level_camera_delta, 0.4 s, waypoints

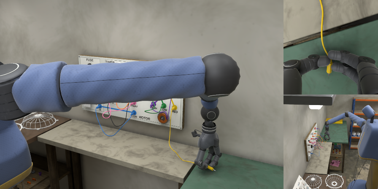R 288 694 1131, 1 100 0, 75 -1 66, 0, tips 0 -12 157, 15 3 159, -15 12 159. Base. Camera 1526, 0 29 96, 100 1 0

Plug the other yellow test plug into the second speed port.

R472413503498467498500t500513492i500489494m500487494
